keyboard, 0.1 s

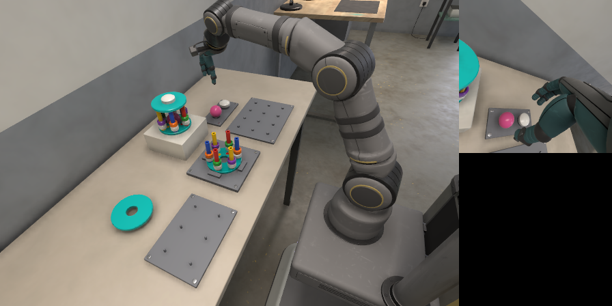R -87 354 734, 1 100 0, -41 1 91, 55, tips 13 5 104, 18 73 105, 4 73 105. Base. Camera 545, -5 68 73, 100 7 0

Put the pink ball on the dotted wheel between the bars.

> f21 w8 e1
